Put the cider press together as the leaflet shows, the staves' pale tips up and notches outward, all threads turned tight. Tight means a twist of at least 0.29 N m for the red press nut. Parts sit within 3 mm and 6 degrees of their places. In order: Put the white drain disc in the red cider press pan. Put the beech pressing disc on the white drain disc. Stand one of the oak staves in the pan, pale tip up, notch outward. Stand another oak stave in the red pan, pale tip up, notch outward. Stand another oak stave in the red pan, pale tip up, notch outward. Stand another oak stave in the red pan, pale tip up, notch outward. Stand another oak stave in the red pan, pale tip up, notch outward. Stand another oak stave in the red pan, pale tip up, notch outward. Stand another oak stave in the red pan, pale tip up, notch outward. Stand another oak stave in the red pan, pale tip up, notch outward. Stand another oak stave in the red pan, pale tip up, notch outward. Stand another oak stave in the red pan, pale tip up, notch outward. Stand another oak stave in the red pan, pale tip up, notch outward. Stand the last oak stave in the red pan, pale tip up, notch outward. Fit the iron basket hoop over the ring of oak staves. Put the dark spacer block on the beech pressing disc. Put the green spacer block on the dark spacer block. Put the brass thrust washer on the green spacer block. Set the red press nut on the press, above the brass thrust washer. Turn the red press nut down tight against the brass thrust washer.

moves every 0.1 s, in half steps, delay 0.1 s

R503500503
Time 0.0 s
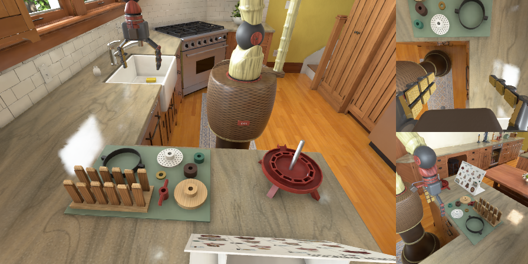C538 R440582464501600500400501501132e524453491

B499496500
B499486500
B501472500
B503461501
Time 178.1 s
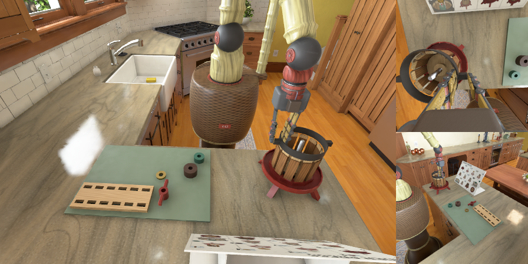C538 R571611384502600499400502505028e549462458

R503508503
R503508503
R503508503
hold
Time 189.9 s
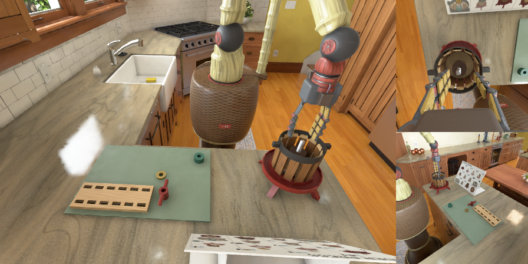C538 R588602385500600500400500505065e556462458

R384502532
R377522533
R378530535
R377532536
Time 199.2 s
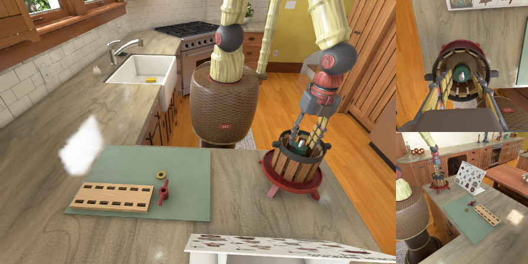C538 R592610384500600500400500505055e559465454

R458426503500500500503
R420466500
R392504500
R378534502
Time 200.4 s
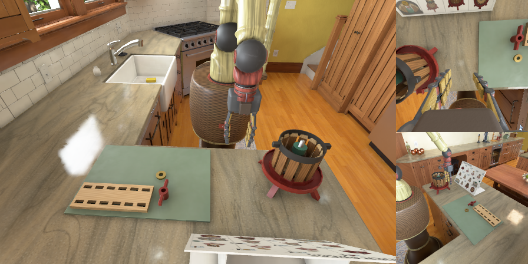C538 R533613383502600501400502504058e535462456

R374550504499500506500
R374550504
R375552501
R376552503
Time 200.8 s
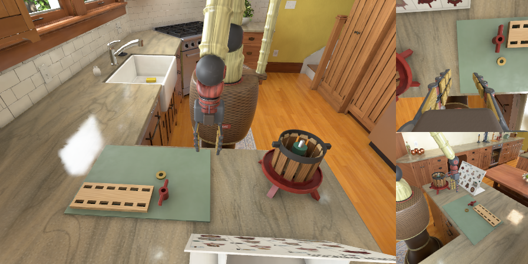C538 R507623383501600501400501504058e523468449

R376552503
R377556505
R383564505
R403576504
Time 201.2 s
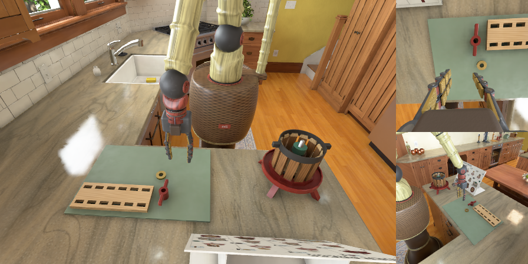C538 R482633383501600501400501504058e508476442

R427582503
R458574503
R481554502
R495530504
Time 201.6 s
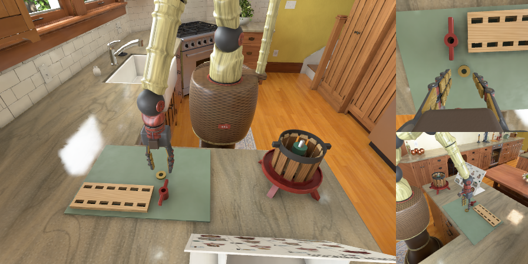C538 R466648383501600501400501504058e496488435

hold
hold
hold
hold
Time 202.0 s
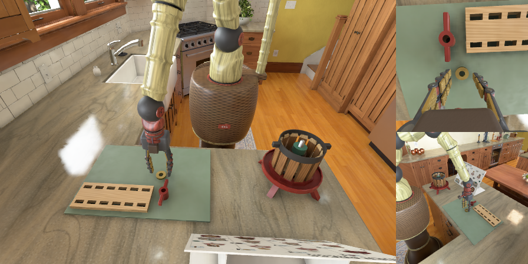C538 R465652384500600500400500505058e495490434

hold
R501500502
hold
hold
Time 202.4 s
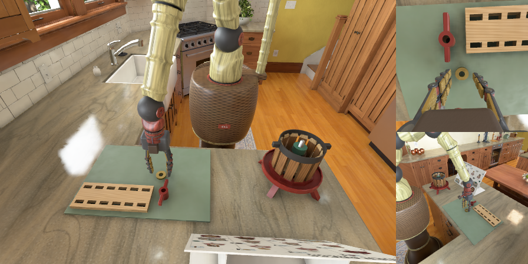C538 R465652383500600500400500504058e495491434

R501518502
R501534502500500500469
R503530503
R501512502
hold
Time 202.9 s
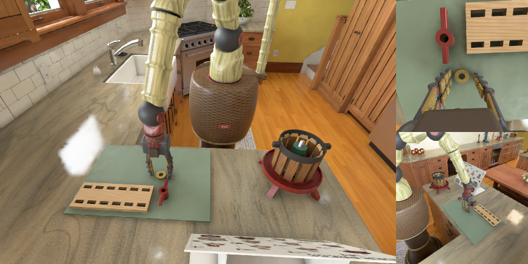C538 R465657383500600501400500504058e493494431

hold
R501498504
hold
hold
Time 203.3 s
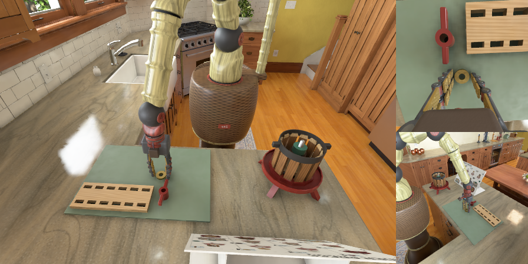C538 R465657383500600500400500504043e493494431

hold
hold
R503496503
R504478502
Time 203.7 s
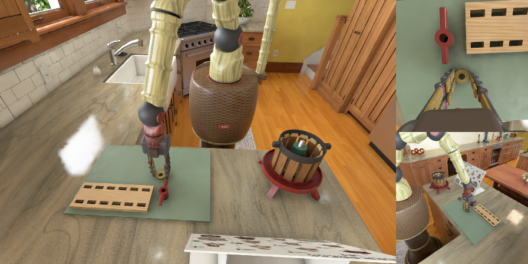C538 R465657383500600501400500504038e493494431

R510452502
R527424501
R551408505
R579408502
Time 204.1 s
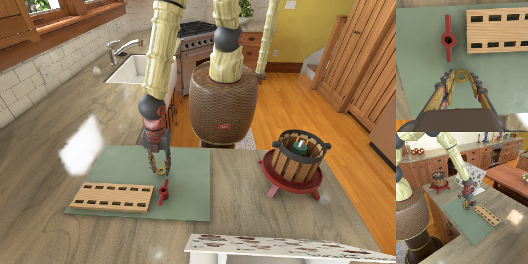C538 R467648383500600500400500504038e497487435

R601420503
R617436500
R622448501
R628456502
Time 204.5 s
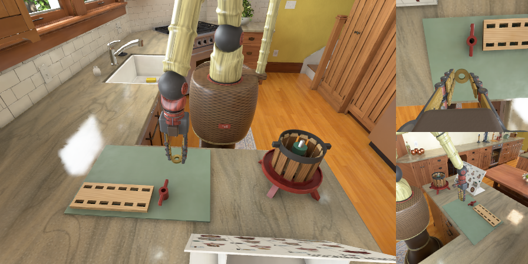C538 R485632383499600500400499505038e511474443

R628458502
R631458502
R632458503
R632458503
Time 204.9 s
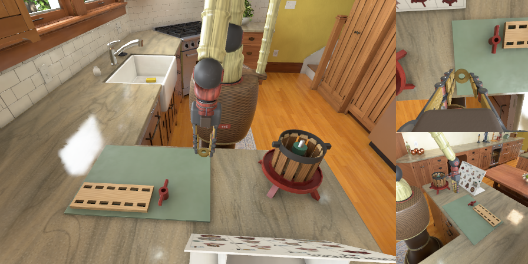C538 R510623383498600500400498505038e525467449

R631458502
R631458502
R631458502
R632458503
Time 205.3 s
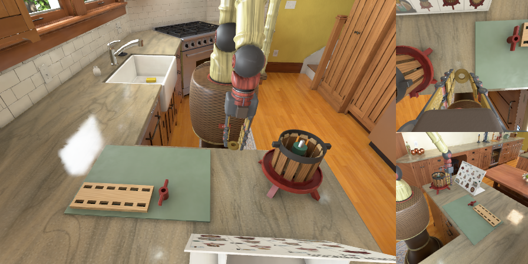C538 R536614383498600500400498504038e537463456

R632458503
R631458502
R632460503
R632462503
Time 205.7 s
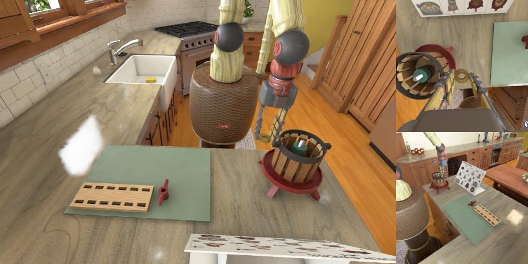C538 R561605383498600500400498505038e546460460

R626466503
R608488502
R585512503
R552534504
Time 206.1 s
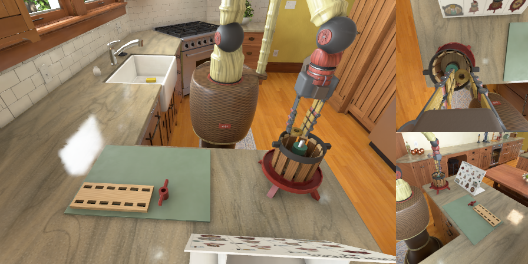C538 R585599383498600500400498504038e554460461

R525540503
R507530502500502497500
hold
hold
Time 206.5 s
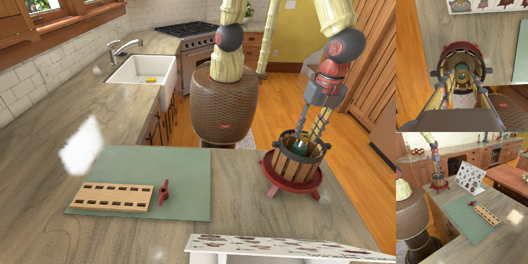C538 R592605383499600501400499505038e558463456

hold
hold
hold
R505502503
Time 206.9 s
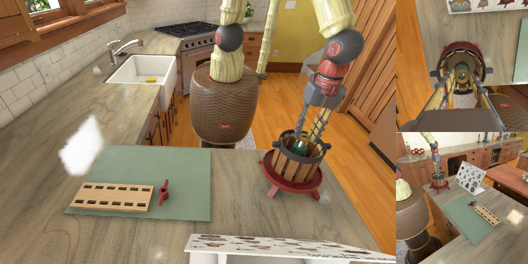C538 R592605383500600501400500505038e558463456

hold
hold
R504500505
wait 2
R501506504
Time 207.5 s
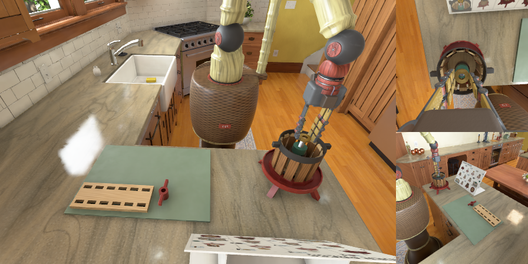C538 R592605383500600501400500505038e558463456

R502512506
R502518506
R504520505
R503526503
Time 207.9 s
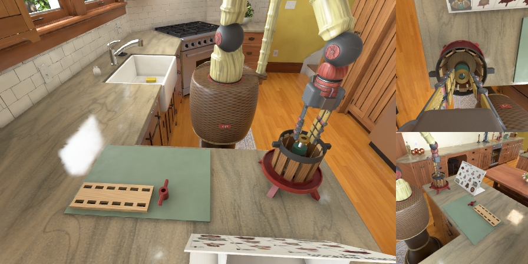C538 R592607384500600501400500505038e559464456

R503530503
R503528503
R503520503
R503510503
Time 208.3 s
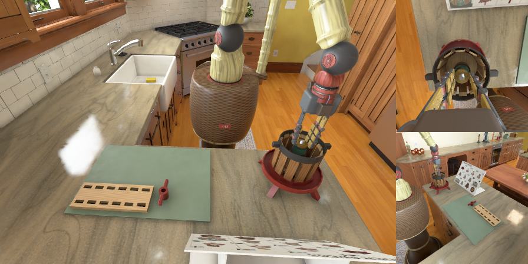C538 R592613384500600501400500505038e560466453

hold
hold
R504502505500500500511
hold
hold
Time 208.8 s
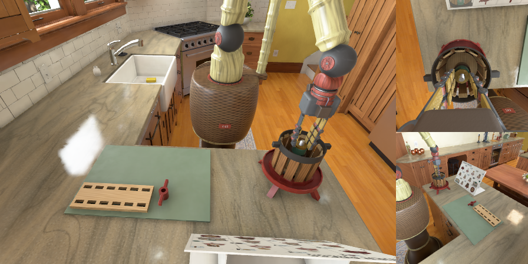C538 R592614384500600501400500505038e560466452

hold
R503502503
hold
hold
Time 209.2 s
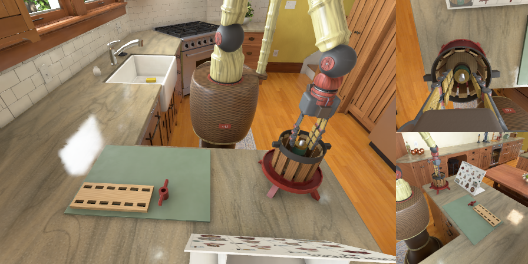C538 R592614384500600501400500505049e560467452

hold
R503488503
R503466503
R503440503
R498422504
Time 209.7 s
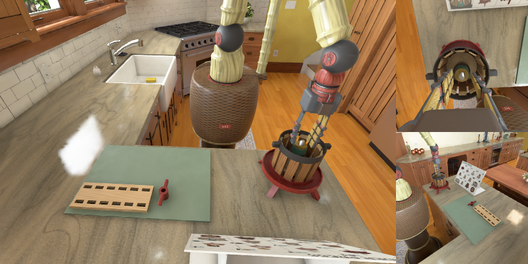C538 R592610384500600501400500505049e559465454

R477428498
R447456492
R415492484501502502503
R393522479
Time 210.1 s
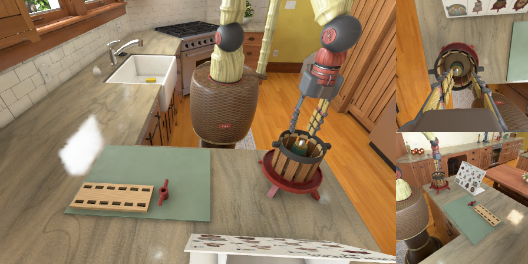C538 R584598383500600500400500505049e554460461

R381540478
R379546478498502501500
R380546479
R378546480498504504500
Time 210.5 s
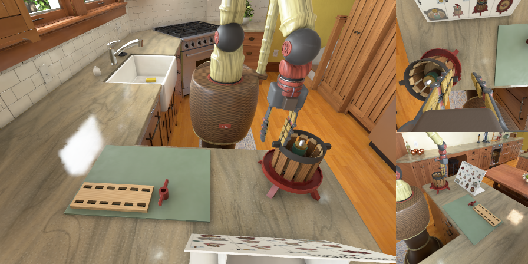C538 R560605377501600501400501507052e546461457

R378546480498504504500
R379546478
R377546476498502501500
R379546478500504503500
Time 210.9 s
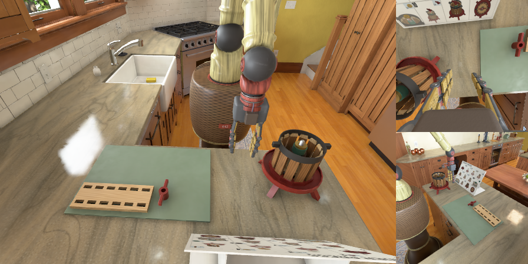C538 R535614372501600501400501509052e537465449

R377546479
R377546479498502504500
R377546479497502503500
R379546478497504503500
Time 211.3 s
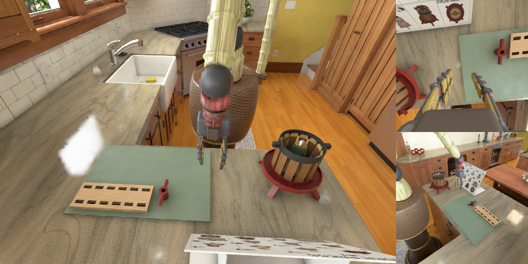C538 R510623367501600501401501511052e525472440

R379546478
R379544478
R385548480498502504500
R401558483
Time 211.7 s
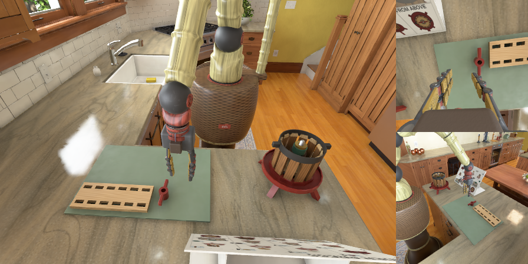C538 R485632362501600501401501512052e512480432

R429560488
R459554494
R486538499
hold
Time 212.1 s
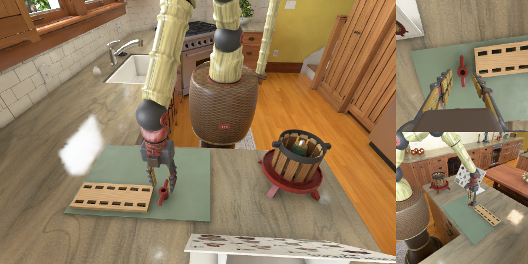C538 R472644360501600501401501513052e502490426

R503504503
hold
R503500503500500500500
R501500502
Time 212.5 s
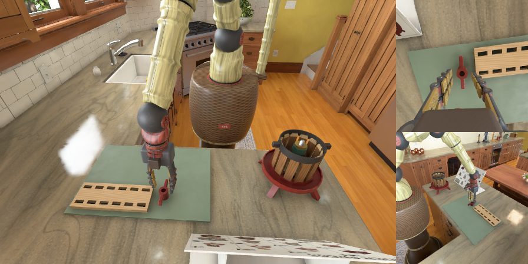C538 R472645360500600500401500513052e501492425

hold
R503512503
R503530503500498500500
R503544503500496500500
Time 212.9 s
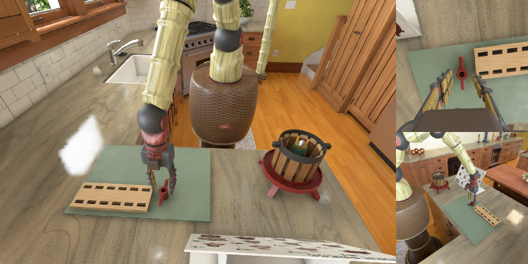C538 R472646360500600500401500513052e501493425

R500544500
R500532500498500501460
R503516503498500501460
R504502505498500501460
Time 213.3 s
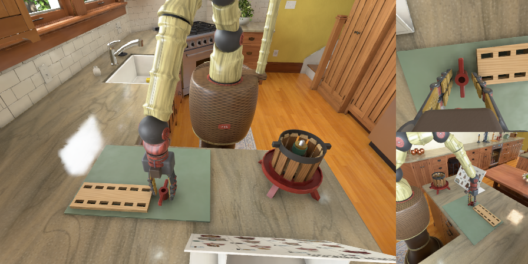C538 R471655360500600500401500512052e499498422

hold
R503498503500500500460
R501500502500500500460
R500500500500500500465
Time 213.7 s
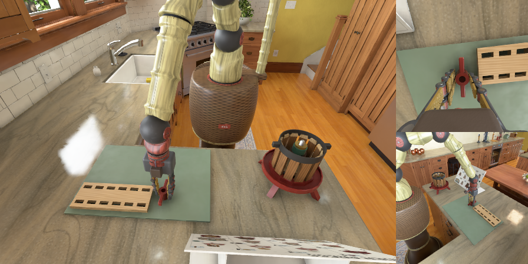C538 R472654360500600500401500511033e500498422

hold
hold
hold
R503488503
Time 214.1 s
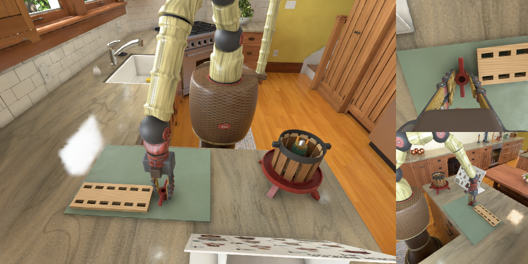C538 R472654360500600500401500511032e499499421

R505468503
R517438505
R536412509
R560402513
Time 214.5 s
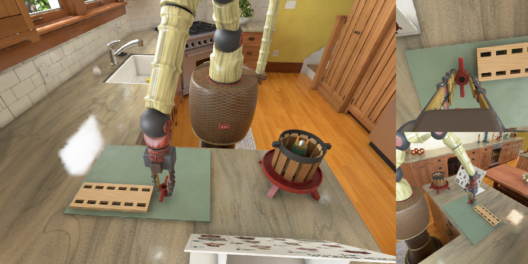C538 R473647360499600500401499512032e501494424

R585410519
R601426523
R613440524
R620450524
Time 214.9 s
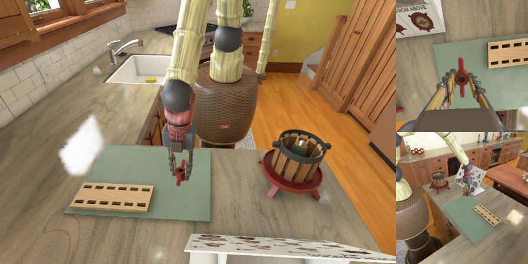C538 R490629364499600499401499512032e513480433

R623454524
R624456525
R625456527
R625456527
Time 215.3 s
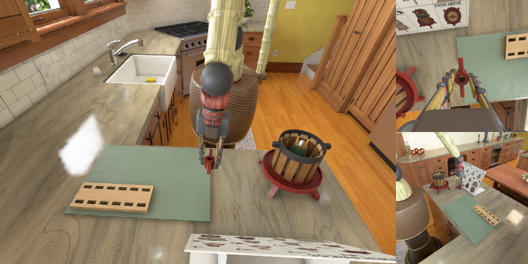C538 R515620368498600500401499512032e526471441

R625456527
R624456525502500496500
R624456525
R624456525
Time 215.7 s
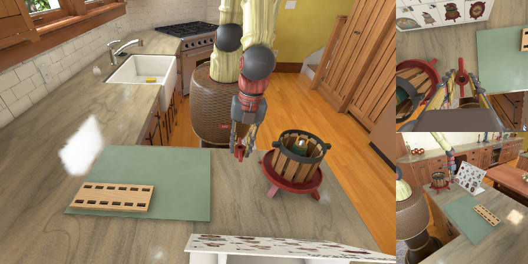C538 R539611373499600500401499512032e537465450

R625458527
R627458526
R627456526
R625456527
